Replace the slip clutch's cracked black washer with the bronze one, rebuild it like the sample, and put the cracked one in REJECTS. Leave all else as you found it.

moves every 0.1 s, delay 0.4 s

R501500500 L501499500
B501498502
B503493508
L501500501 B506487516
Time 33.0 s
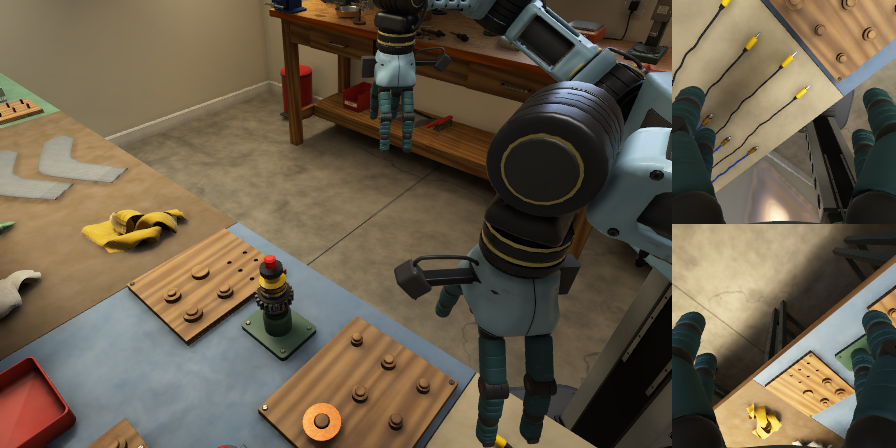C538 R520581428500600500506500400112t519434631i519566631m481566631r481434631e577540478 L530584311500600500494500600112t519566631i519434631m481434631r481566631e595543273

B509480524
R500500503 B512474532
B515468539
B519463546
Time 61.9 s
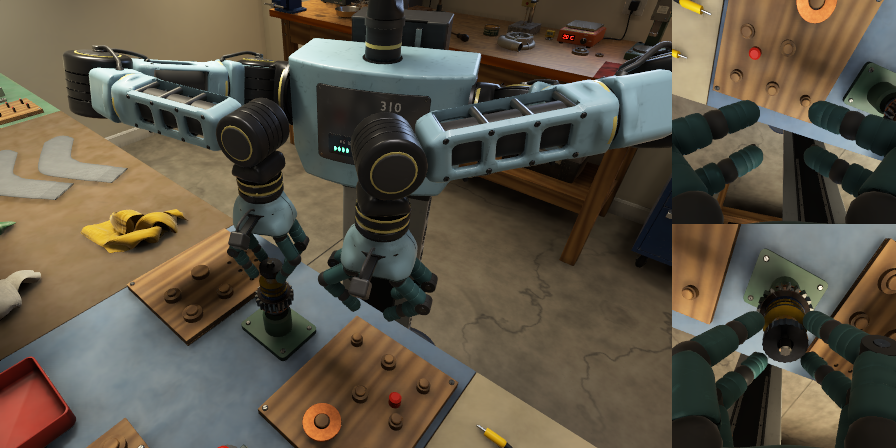C538 R472611372500600500411500546027t519478631i519522631m481522631r481478631e408554414 L509604344500600500406500535029t519523609i519477609m481477609r481523609e584540358

R501500501500574500500e502489503
R500500501500574500500
R500499501500573500500
R500499501500573500500
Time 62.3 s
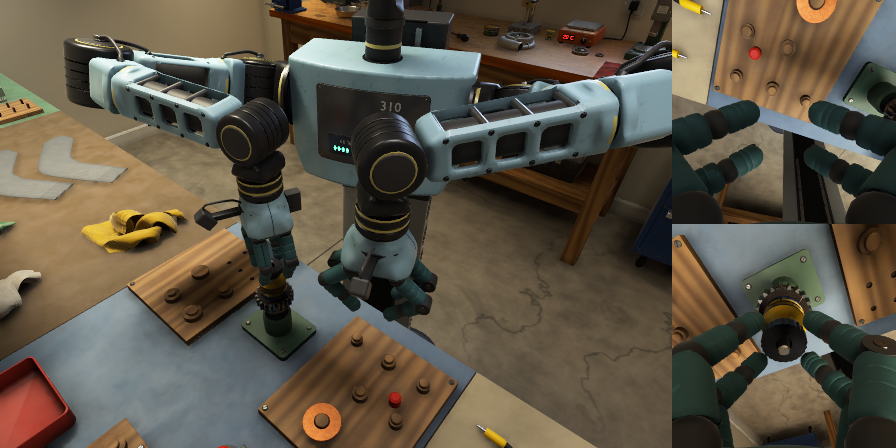C538 R471611372500600500480500598027t519478631i519522631m481522631r481478631e409551415 L509604344500600500406500535029t519523609i519477609m481477609r481523609e584540358

R500499501500573500500e505487502
R501499501500574500500
R500499501500570500500
R500500502500549500500
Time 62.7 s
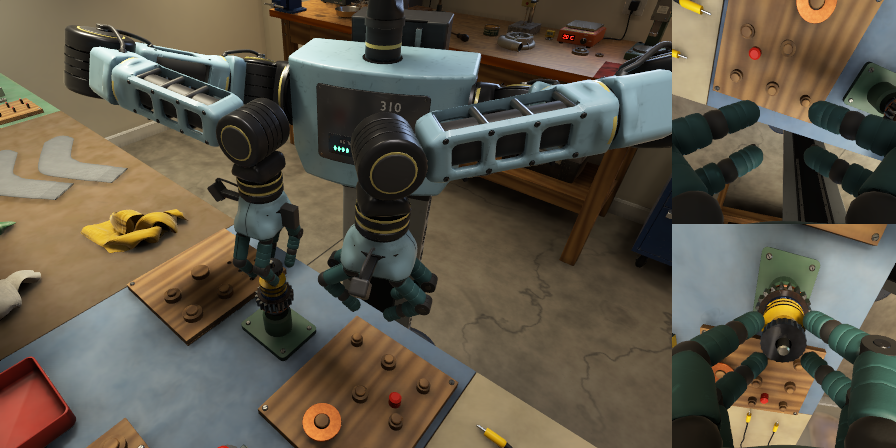C538 R471611372500600500564500577027t519478631i519522631m481522631r481478631e410547416 L509604344500600500406500535029t519523609i519477609m481477609r481523609e584540358

R500500501500525500500
R500500501
hold
hold
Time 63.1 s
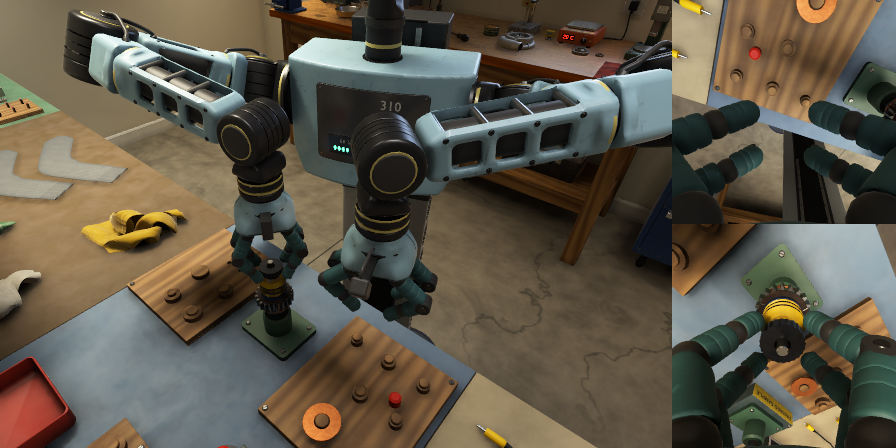C538 R471611372500600500600500510027t519478631i519522631m481522631r481478631e411543417 L509604344500600500406500535029t519523609i519477609m481477609r481523609e584539358

Rt500504500i500495500m500495500r500505500
R501499501500499500500
R501499501500498500500t500504500i500495500r500505500
R501499501500494500500t500504500i500495500m500495500r500505500
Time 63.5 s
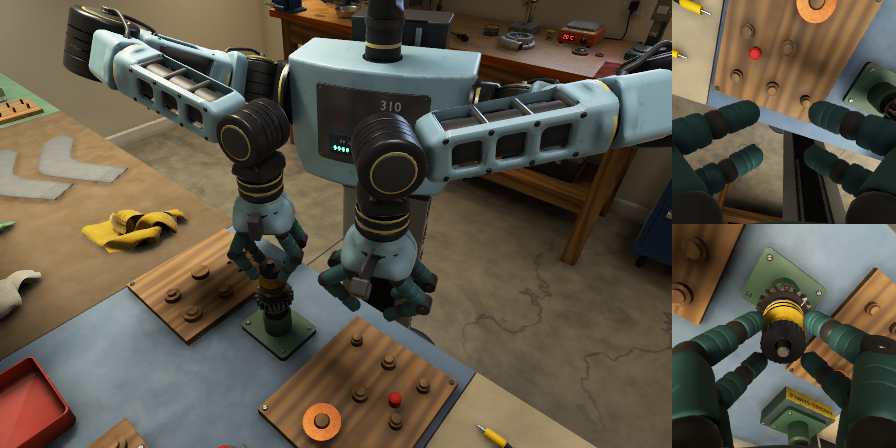C538 R471611372500600500599500488027t519478631i519522631m481522631r481478631e411542417 L509604344500600500406500535029t519523609i519477609m481477609r481523609e584539358

R500500501500475500500t500504500i500496500m500496500r500501500
R500500501500453500500t500501500i500497499m500498499r500504499
R500500501500437500500t500504498i500492496m500493497r500510496e497510497
R501499501500430500500t500507497i500487494m500488495r500515494
R501499501500427500500t500509496i500484493m500484493r500518493
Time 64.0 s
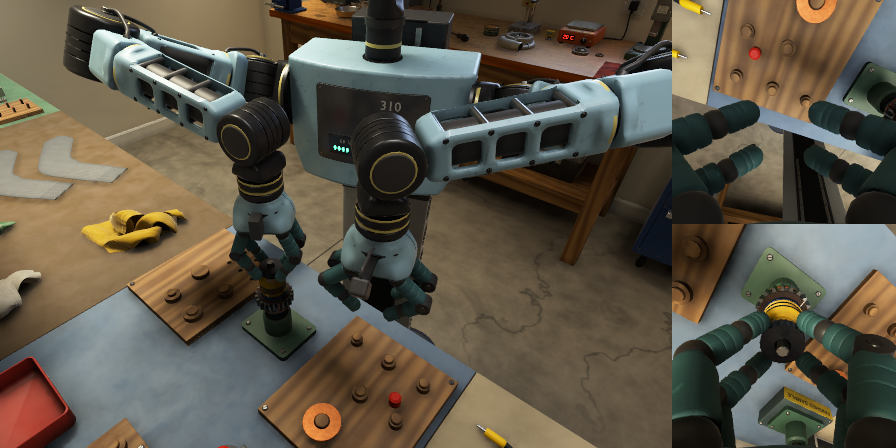C538 R471611372500600500600500491018t519483631i519517631m481517631r481482631e411542417 L509604344500600500406500535029t519523609i519477609m481477609r481523609e584539358

R501499501500426500500t499510496i500483493m500483493r500518492
R501499501500426500500
R501499501499426500500m500485493e498509498
R501499501499426500500
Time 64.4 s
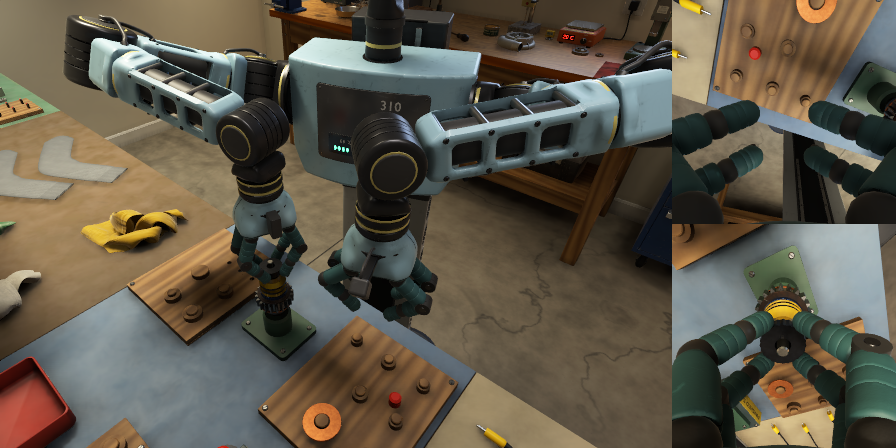C538 R471611372500600500585500553012t519485630i519514630m481514630r481485630e410546416 L509604344500600500406500535029t519523609i519477609m481477609r481523609e584539358

R501498501500426500500
R501499501500426500500
R501499501500426500500
R502499501500426500500e498508498
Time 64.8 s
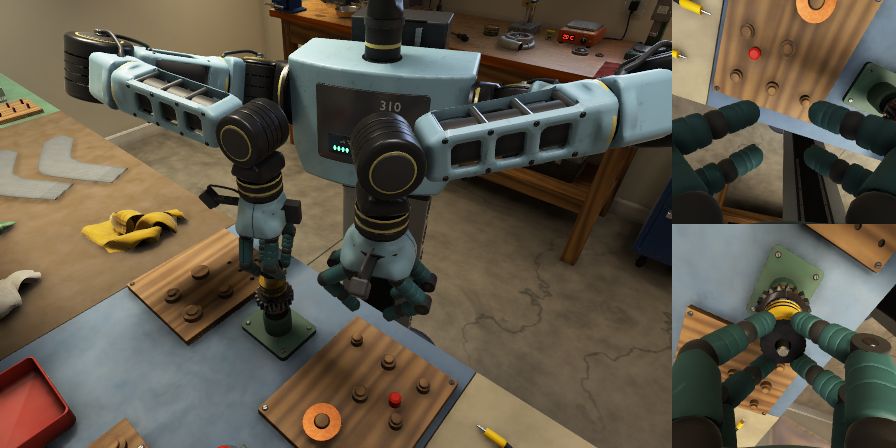C538 R471611372500600500500500600010t519487630i519513630m481512630r481486630e409551415 L509604344500600500406500535029t519523609i519477609m481477609r481523609e584540358

R502498501500427500500
R502499501500427500500
R502499501500426500500
R502499501500426500500e498507499
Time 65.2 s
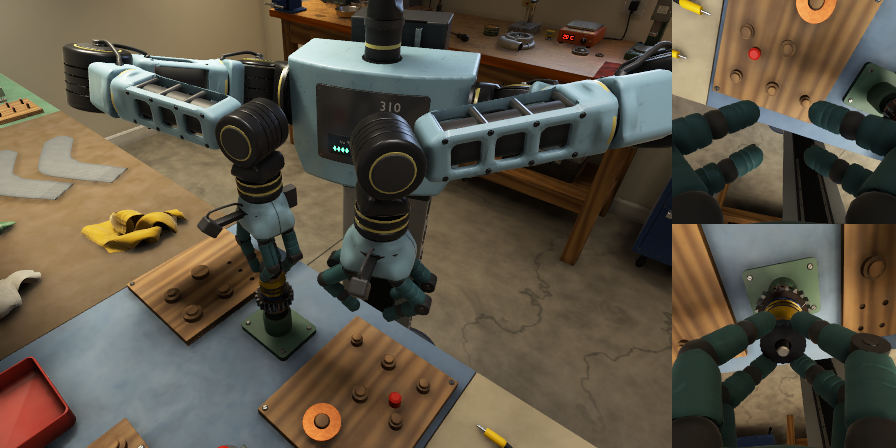C538 R471611372500600500422500562010t519487629i519513630m481513630r481486630e408554414 L509604344500600500406500535029t519523609i519477609m481477609r481523609e584540358

R502498501500426500500
R502499501500426499500
R502499502500426499500
R502499502500426500500e499506499
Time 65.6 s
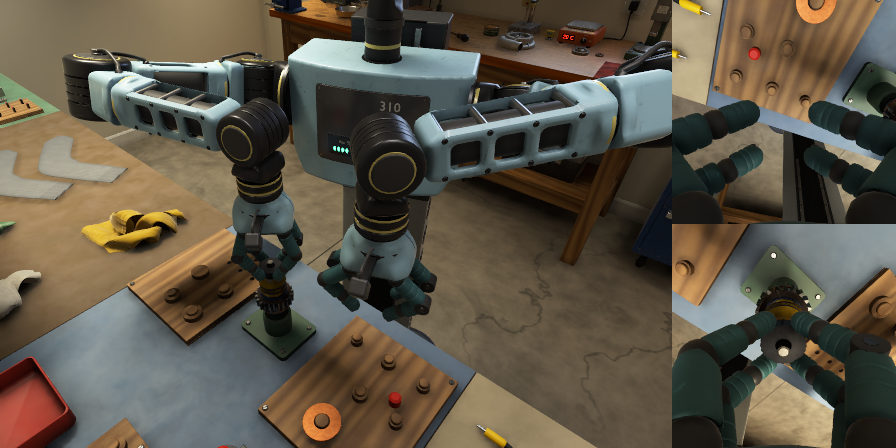C538 R471611372500600500401500489010t519487629i519513630m481513630r481486630e408557414 L508604344500600500406500535029t519523609i519477609m481477609r481523609e584540358

R502499502500426500500
R502498502500426500500
R501499502500430500500
R501499502500451500500
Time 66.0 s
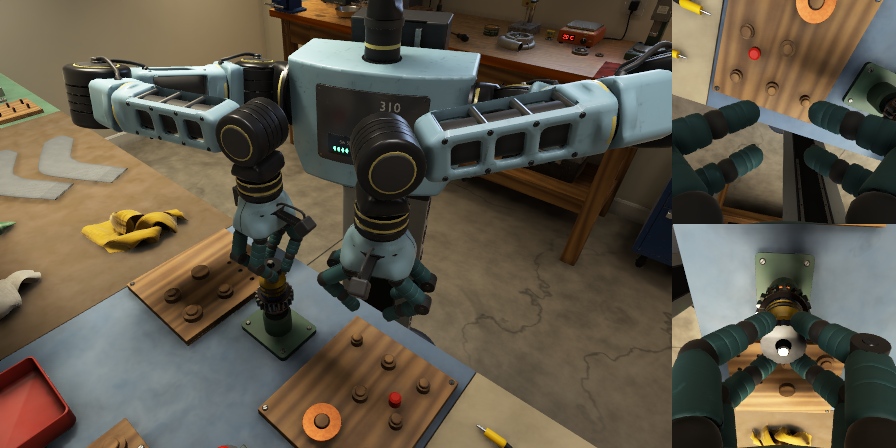C538 R471611372500600500456500410010t519487629i519513630m481513630r481487630e407560413 L509604344500600500406500535029t519523609i519477609m481477609r481523609e584540358

hold
hold
hold
hold
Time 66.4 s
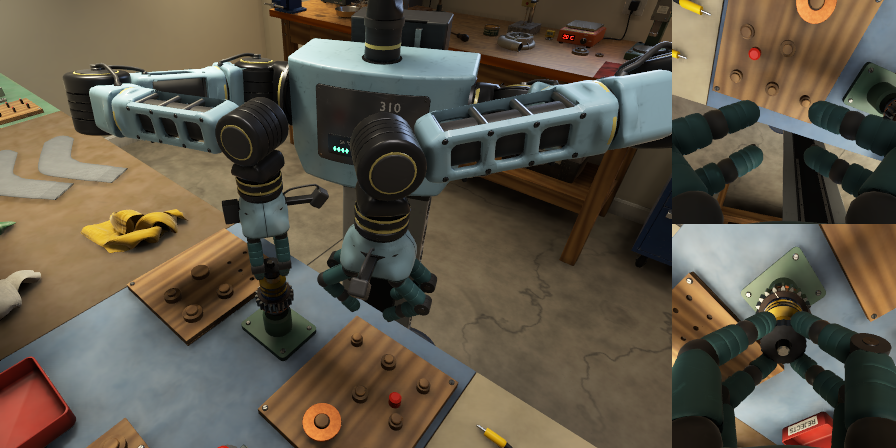C538 R471611372500600500540500408010t519487629i519513630m481513630r481486630e407562413 L509604344500600500406500535029t519523609i519477609m481477609r481523609e584540358

Rt500508497r500516493
Rt500504499i500490496m500490496r500510496
R501499502500502500500t499497500i500500499m500501499r500500499
R501499502500506500500t499492501i500508501m500508501r500493501
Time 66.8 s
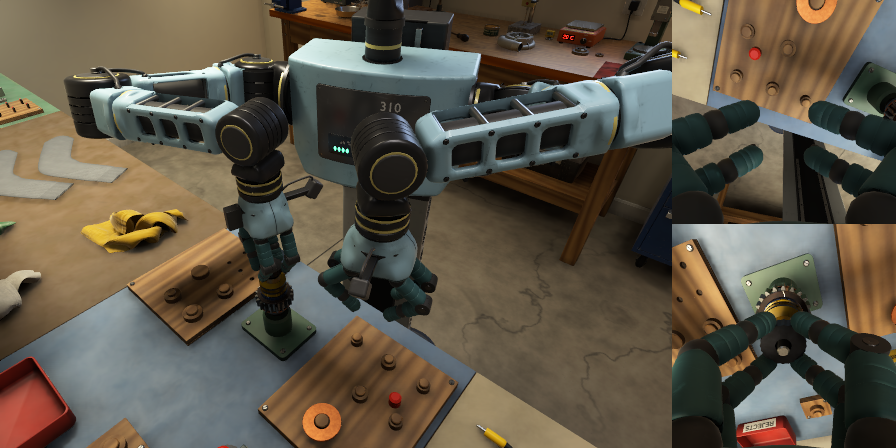C538 R471611372500600500552500414010t519487630i519513630m481513630r481486630e407563413 L509604344500600500406500535029t519523609i519477609m481477609r481523609e584540358

R501499502500525500500t499492501i500509501m500509501r500492501e501495500
R501499502500547500500t500493501i500509501m500508501r500492501
R501499501500564500500t500497501m500506501
R501500500500571500500i500501500m500502500r500499500
R500500500500573500500t500501500m500499500e501492501
R500500501500574500500m500499500
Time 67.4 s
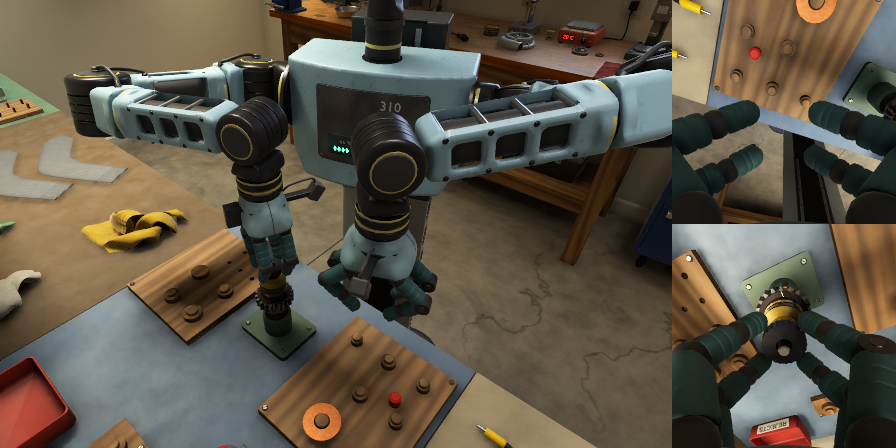C538 R471610372500600500528500404026t518479631i519521631m481521631r481479631e407561413 L509604344500600500406500535029t519523609i519477609m481477609r481523609e584539358

R500499502500574500500
R500499502500574500500e501491502
R500499501500573500500
R500499500500573500500
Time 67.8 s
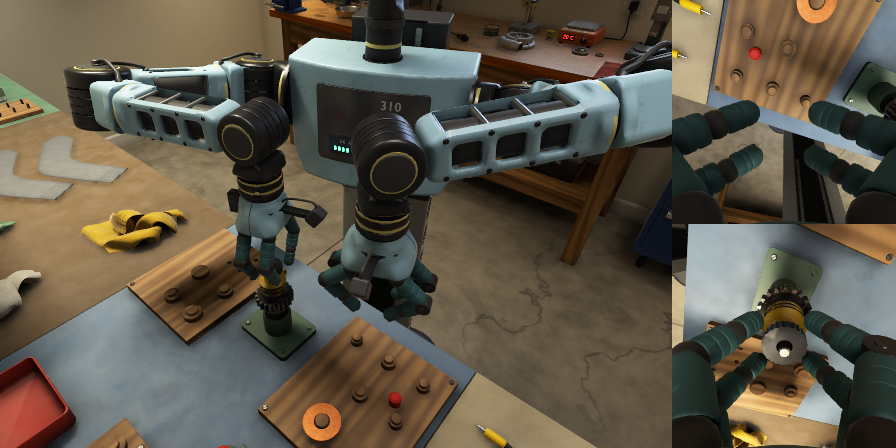C538 R471611372500600500454500411028t519478631i519522631m481522631r481478631e407560413 L509604344500600500406500535029t519523609i519477609m481477609r481523609e584539358

R501499501500573500500
R501499501500574500500e502492501
R501500501500574500500
R500500501500574500500
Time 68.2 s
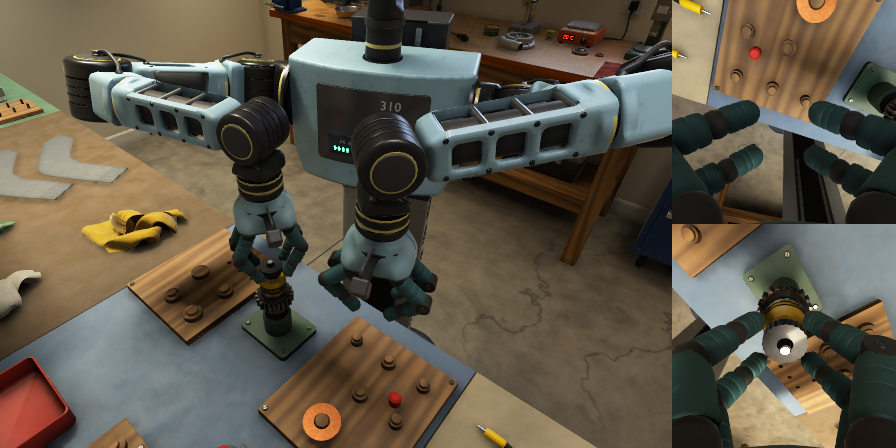C538 R471610372500600500400500491027t519478631i519522631m481522631r481478631e408556414 L509604344500600500406500535029t519523609i519477609m481477609r481523609e584540358

R500500501500574500500e503489502
R500499501500574500500
R500499501500573500500
R500499501500573500500
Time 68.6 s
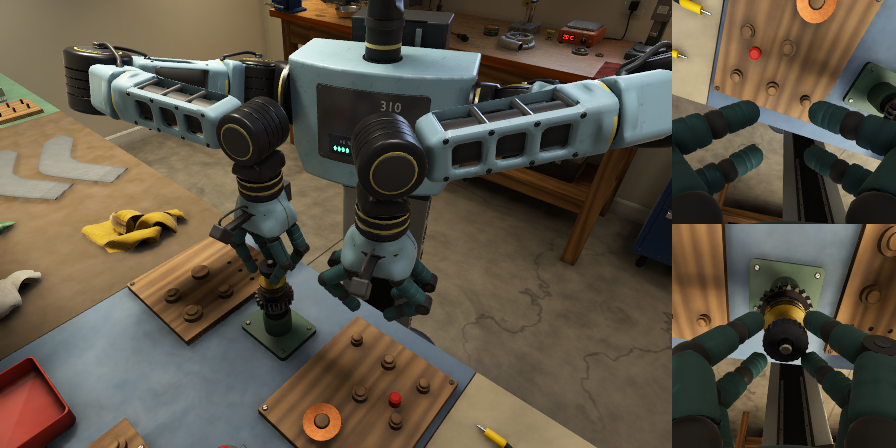C538 R471610372500600500431500573027t519478631i519522631m481522631r481478631e408554415 L509604344500600500406500535029t519523609i519477609m481477609r481523609e584540358

R500500501500574500500e504488502
R501500501500574500500
R501499501500574500500
R501499502501573500500
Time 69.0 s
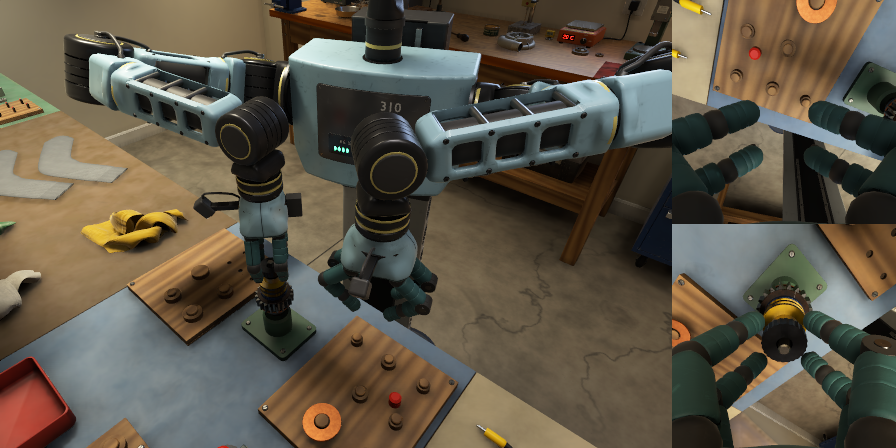C538 R471610372500600500514500599027t519478631i519522631m481522631r481478631e409550416 L509604344500600500406500535029t519523609i519477609m481477609r481523609e584540358

R500499501500573500500
R500500501500570500500e505487503
R500500501500549500500
R500499501500525500500
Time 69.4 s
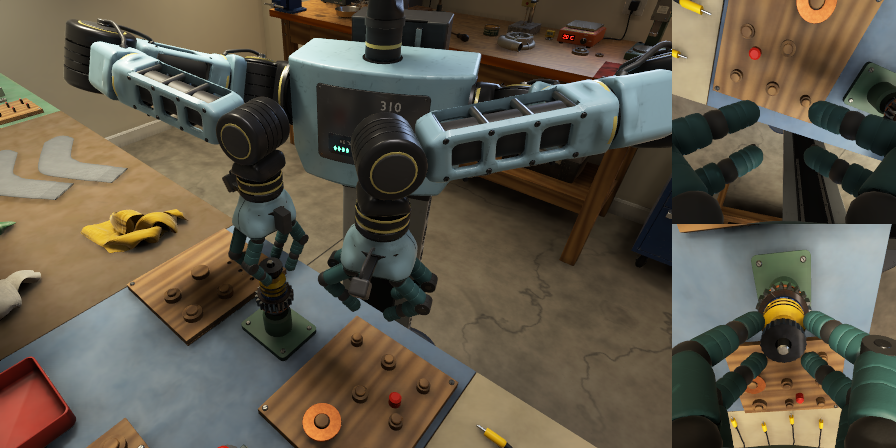C538 R472610372500600500586500551027t519478631i519522631m481522631r481478631e410546417 L509604344500600500406500535029t519523609i519477609m481477609r481523609e584540358

hold
hold
hold
R501500501t500505500i500495500m500495500r500505500
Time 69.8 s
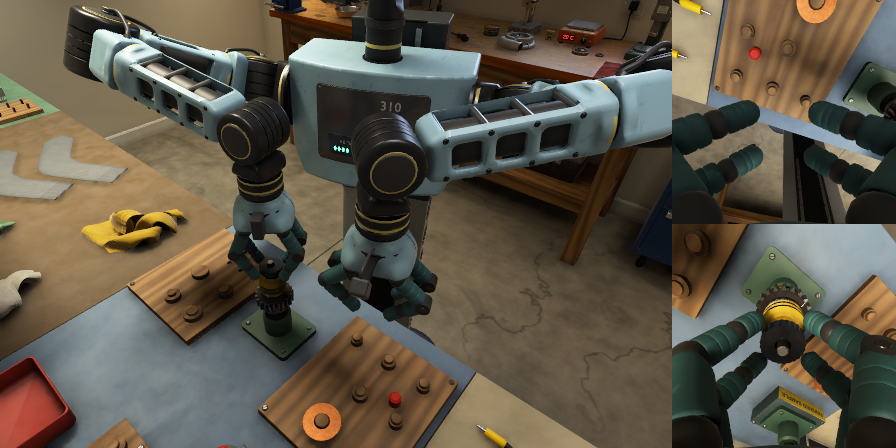C538 R471610372500600500599500490027t519478631i519522631m481522631r481478631e411542417 L509604344500600500406500535029t519523609i519477609m481477609r481523609e584540358

R501500501500499500500
Ri500495500
R500499501500494500500t500505500i500495500m500495500r500505500
R500499501500475500500t500501500i500499500m500499500r500501500
R501499501500453500500t500504499i500493498m500493498r500507498
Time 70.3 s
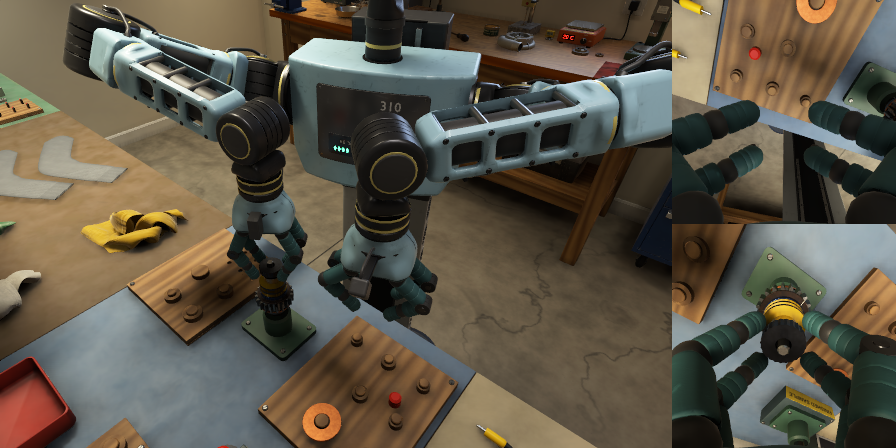C538 R471610372500600500599500488023t519481631i519520631m481520631r481480631e411542417 L509604344500600500406500535029t519523609i519477609m481477609r481523609e584540358

R501500501500437500500t500507497i500487495m500488495r500513495
R501500501500429500500t500511495i500482492m500483493r500519492
R500499501500427500500m500484492e497511497
R500499501500426500500m500485493
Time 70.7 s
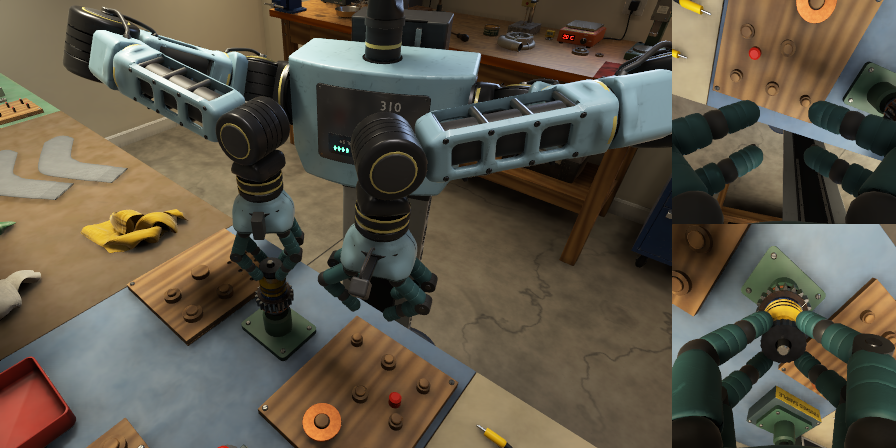C538 R471610372500600500600500506016t519484631i519517631m481516631r481483631e411543417 L509604344500600500406500535029t519523609i519477609m481477609r481523609e584540358

R501499501500426500500
R501499501500426500500
R501498501499427500500e498510497
R501498501499427500500
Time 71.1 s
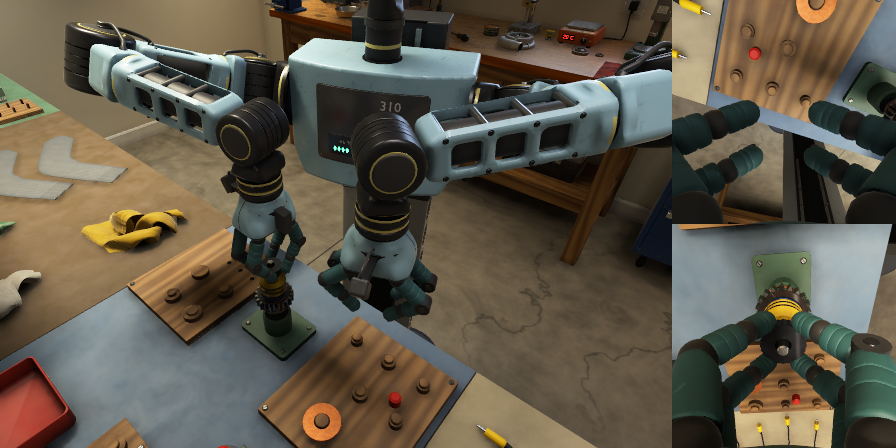C538 R471610372500600500562500578010t519487630i519513630m481513630r481486630e410547416 L509604344500600500406500535029t519523609i519477609m481477609r481523609e584540358

R501499501500426500500
R501499501500426500500e499507498
R501499501500426500500
R501498501500426500500
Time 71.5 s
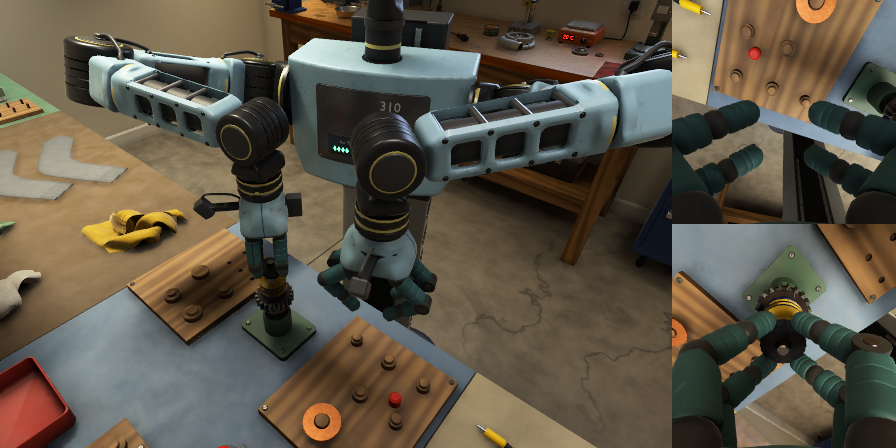C538 R471610372500600500478500597010t519487629i519513630m481512630r481486630e409551415 L509604344500600500406500535029t519523609i519477609m481477609r481523609e584540358

R501498501500426500500
R502498501500426500500
R502499501500426500500e499507498
R502499501500426500500
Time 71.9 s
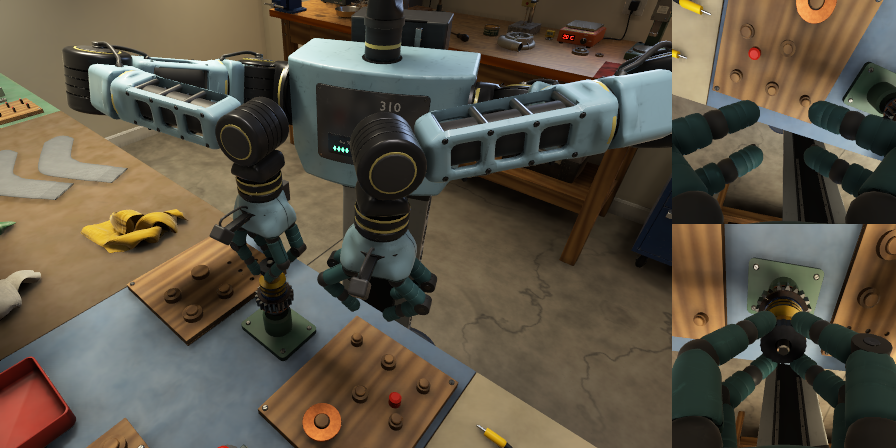C538 R471610372500600500406500533010t519487629i519513630m481512630r481486630e408555414 L509604344500600500406500535029t519523609i519477609m481477609r481523609e584540358

R502498501500427500500
R502498501500427500500
R501499501500426500500e499507499
R502499501500426499500
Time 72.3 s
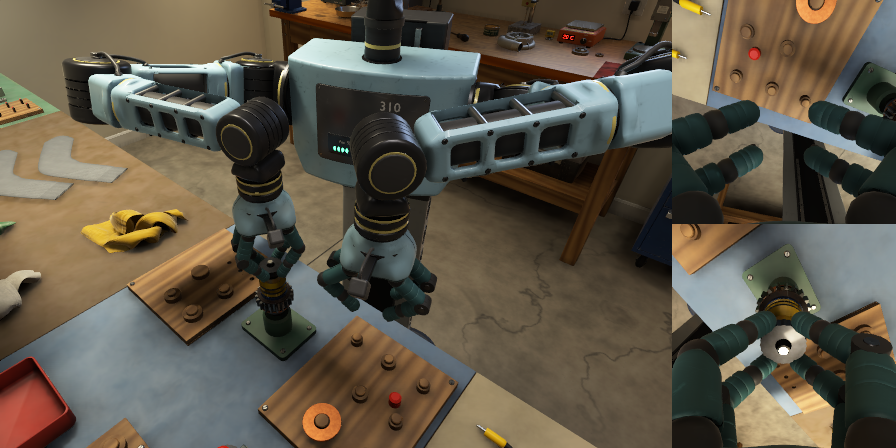C538 R471610372500600500410500457010t519487629i519513630m481513630r481487630e408557414 L508604344500600500406500535029t519523609i519477609m481477609r481523609e584540358

R501498502500426500500
R501498502500430500500
R501499502500451500500
R501499502500475500500
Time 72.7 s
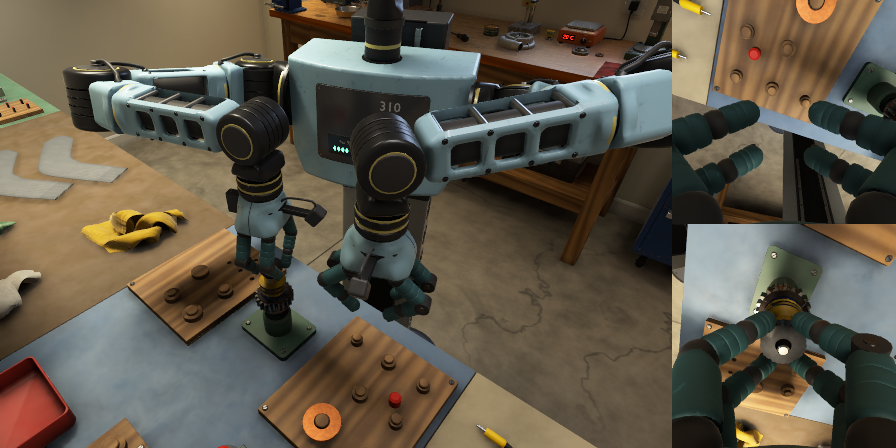C538 R471610372500600500488500401010t519487629i519513630m481512630r481486630e407560413 L509604344500600500406500535029t519523609i519477609m481477609r481523609e584540358

hold
hold
hold
Rm500486494r500515493
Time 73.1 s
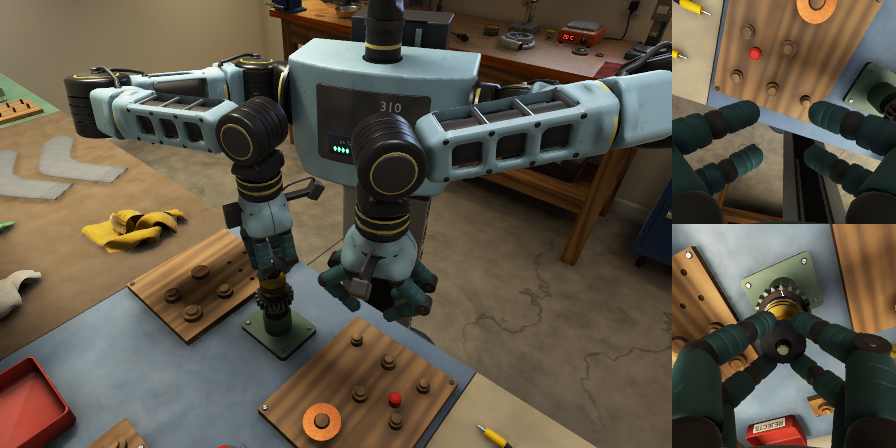C538 R471610372500600500550500414010t519487629i519513630m481512630r481487630e407563413 L509604344500600500406500535029t519523609i519477609m481477609r481523609e584540358

R501499502500501500500t499504498i500490496m500491496r500510496
R501499502500502500500t499497500i500500499m500501499r500500499
R501499502500506500500t499492501i500507501m500508501r500493501
R501499502500525500500t499492502i500508501m500509502r500492501e502493500
R501499501500548500500t500493502i500508501m500509502r500492501
R501499501500564500500t500497501
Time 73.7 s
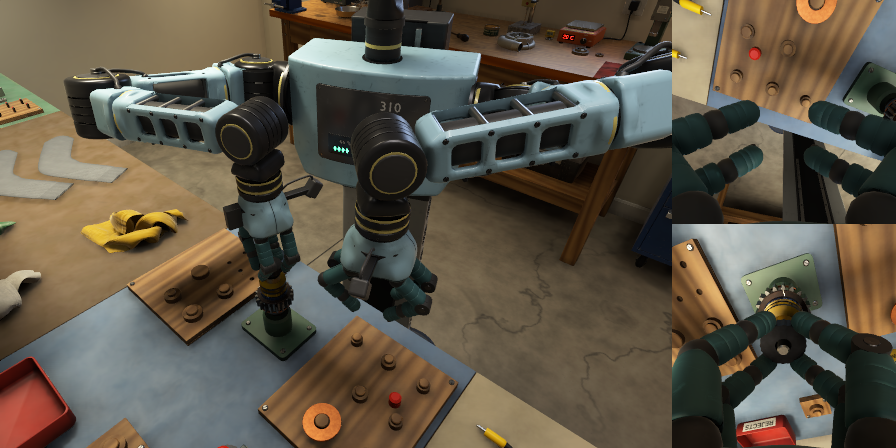C538 R471610372500600500551500414012t519486630i519514630m481513630r481486630e407563413 L509604344500600500406500535029t519523609i519477609m481477609r481523609e584540358

R500499500500571500500i500502500m500502500r500498500
R500499501500573500500t500501500m500499500r500501500
R500500501500574500500i500499500r500501500e501492501
R500500501500574500500
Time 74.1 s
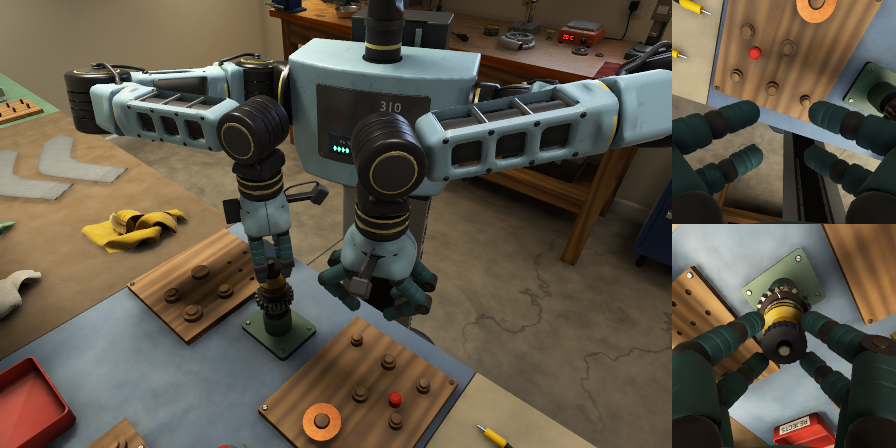C538 R471610372500600500518500402027t519478631i519521631m481522631r481479631e407561413 L509604344500600500406500535029t519523609i519477609m481477609r481523609e584540358

R501499501500574500500
R500499501500573500500
R500499501500573500500e501491502
R500500501500574500500
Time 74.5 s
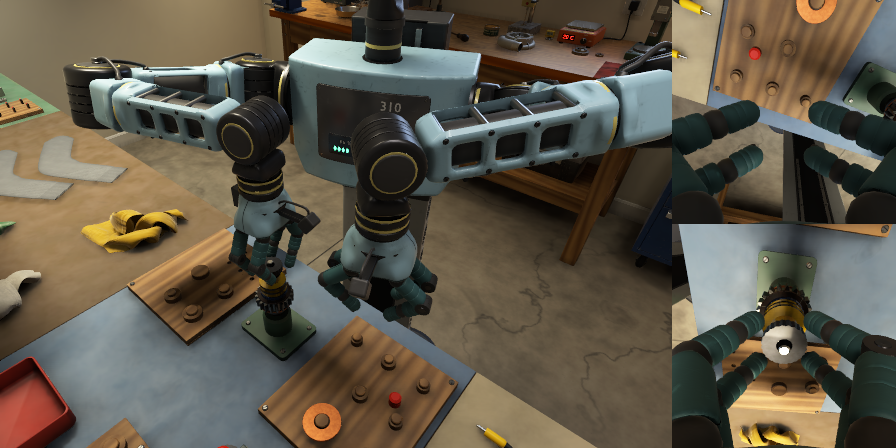C538 R471610372500600500435500424028t519478631i519522631m481522631r481478631e407559413 L509604344500600500406500535029t519523609i519477609m481477609r481523609e584540358

R501500501500574500500
R501500501500574500500
R501499501499573500500e502489503
R500499501500573500500
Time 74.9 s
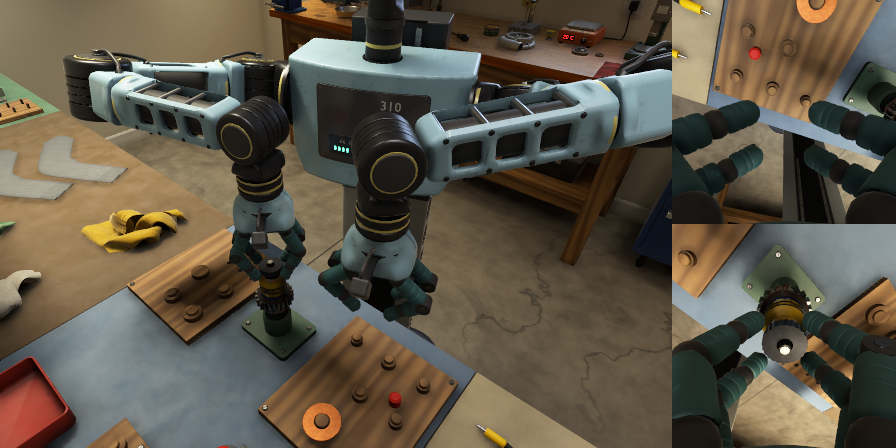C538 R471610372500600501401500514027t519479631i519521631m481522631r481478631e408556414 L509604344500600500406500535029t519523609i519477609m481477609r481523609e584539358

R500499502500574500500
R500499501500574500500
R500500501500574500500e504489501
R501500501500574500500
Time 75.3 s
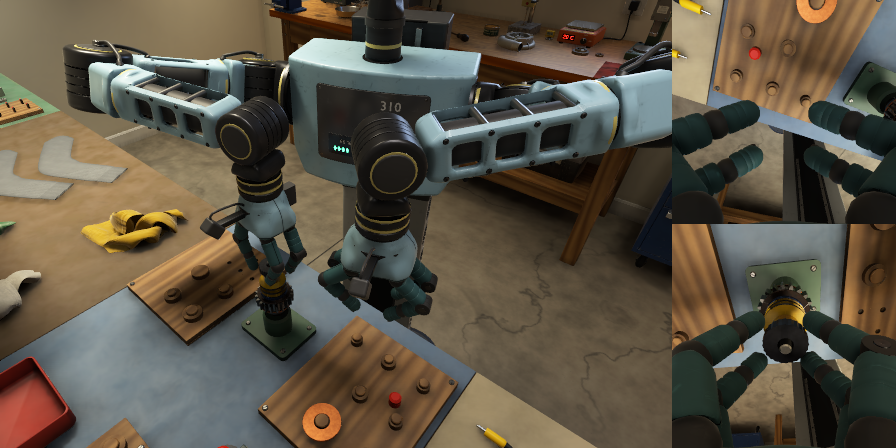C538 R471610372500600500440500580027t519479631i519521631m481522631r481478631e408553415 L509604344500600500406500535029t519523609i519477609m481477609r481523609e584540358

R501499501501573500500
R501499501500573500500
R500499501500574500500e504488503
R500500501500574500500
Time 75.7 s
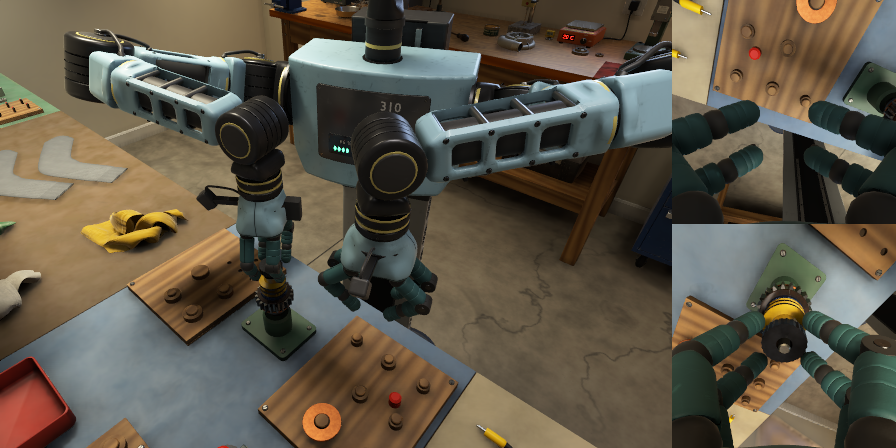C538 R471610372500600500525500597027t519479631i519521631m481522631r481478631e409550416 L509604344500600500406500535029t519523609i519477609m481477609r481523609e584540358

R500500501500570500500
R500499501500549500500
R500499501500525500500
hold
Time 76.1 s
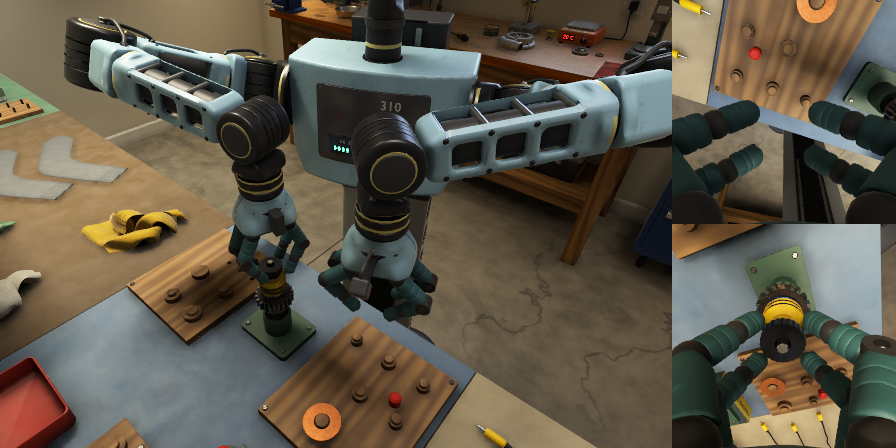C538 R471610372500600500591500541027t519479631i519521631m481522631r481478631e410546416 L509604344500600500406500535029t519523609i519477609m481477609r481523609e584539358

hold
hold
R500500501500499500500t500506500i500496500m500494500r500505500
hold
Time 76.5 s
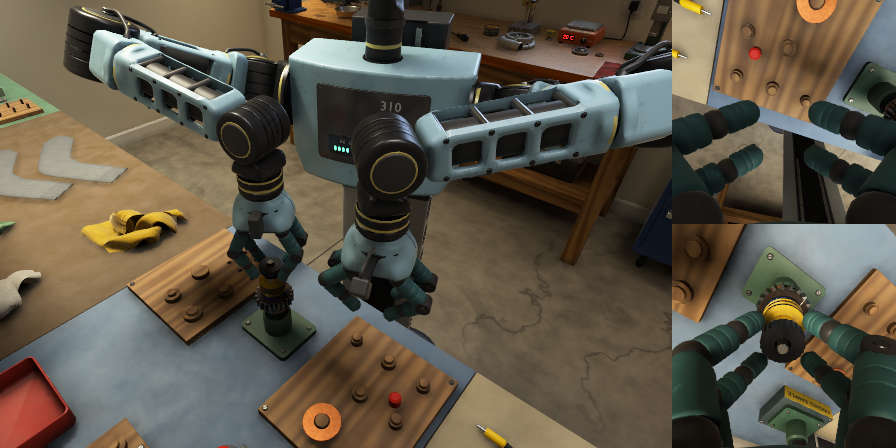C538 R471610372500600500599500488027t519479631i519521631m481522631r481478631e411543417 L509604344500600500406500535029t519523609i519477609m481477609r481523609e584540358

R501500501500498500500t500506500i500496500m500494500
R501499501500494500500t500504499i500496500m500495499r500505500
R501499501500475500500t500501499i500496500
R501499501500453500500t500504499i500497499m500496499r500504499e498506498
R501499501500437500500t500508497i500490496m500489496r500511496
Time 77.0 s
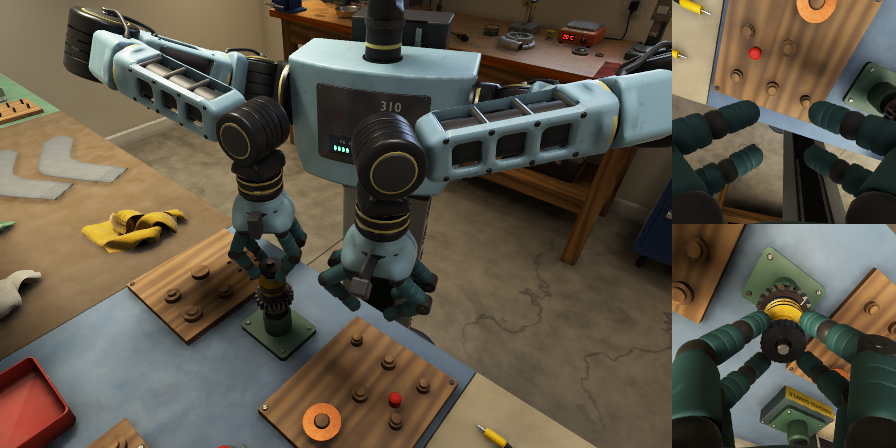C538 R471610372500600500599500489019t519483632i519518631m481517631r481482631e411543417 L509604344500600500406500535029t519523609i519477609m481477609r481523609e584540358

R500499501500430500500t500513495i500483493m500482492r500518492
R500499501500427500500t500513494i500482492m500481491r500518491
R501498501500426500500t499512495i500484493r500516493
R501498501500426500500m500483492r500515493e498509497
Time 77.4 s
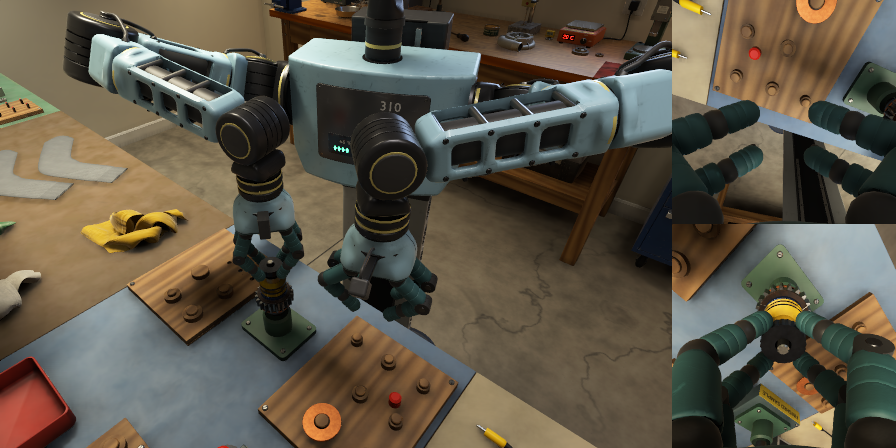C538 R471610372500600500594500534014t519485631i519516631m481514631r481484631e410545417 L509604344500600500406500535029t519523609i519477609m481477609r481523609e584540358

R501498501499426500500
R501498501499426500500
R501498501499426500500
R501498501500427500500
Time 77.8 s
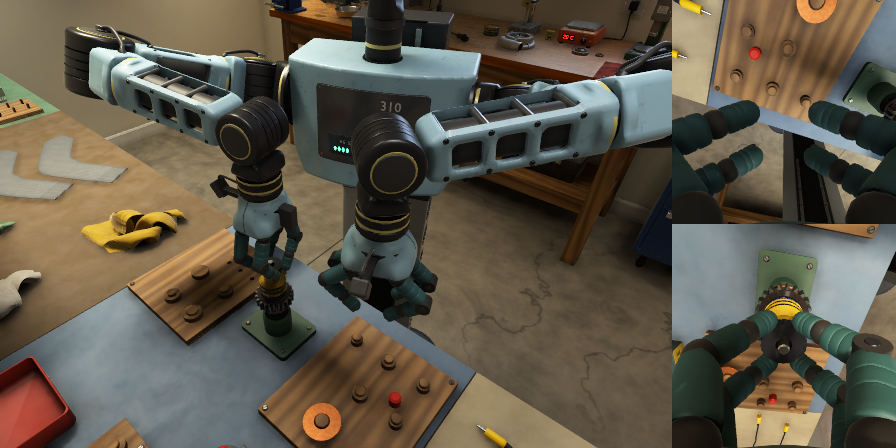C538 R471610372500600501533499595010t520488630i519514630m481512630r481487630e409549416 L509604344500600500406500535029t519523609i519477609m481477609r481523609e584540358

R501498501500427500500e499509497
R501498501500426500500
R501498501500426500500
R501498501500426500500e499507498
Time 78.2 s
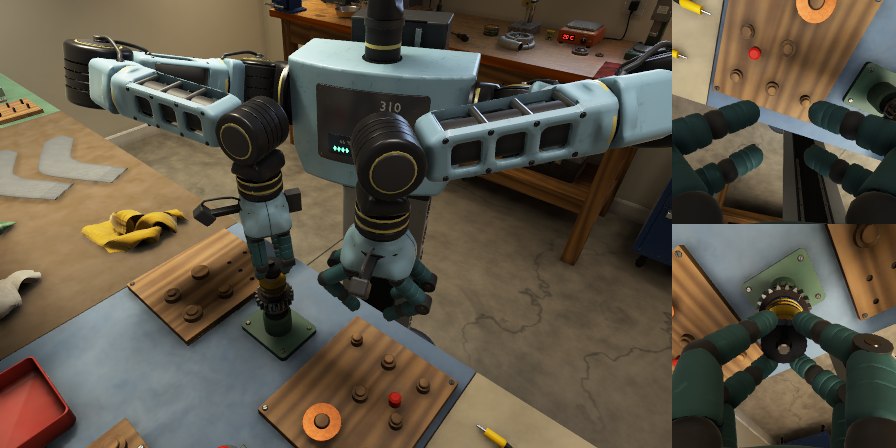C538 R471610372500600500456500590010t520488630i519514630m481512630r481487630e408552415 L509604344500600500406500535029t519523609i519477609m481477609r481523609e584540358

R501497501500426500500
R501497501500426500500
R501497501500426499500
R501497501500426499500e499507499
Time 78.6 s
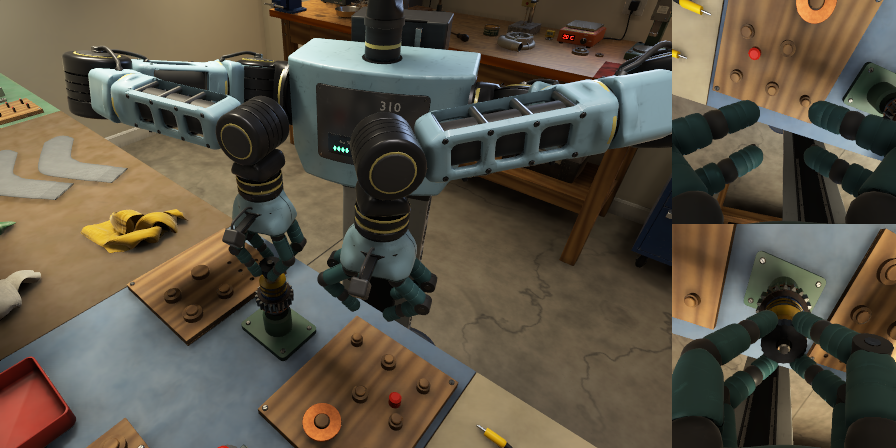C538 R471610372500600500403500522010t520488630i519514630m481512630r481487630e408555414 L509604344500600500406500535029t519523609i519477609m481477609r481523609e584540358

R501497501500427500500
R502497501500427500500
R502497501500426500500
R501498501500426500500e500504499
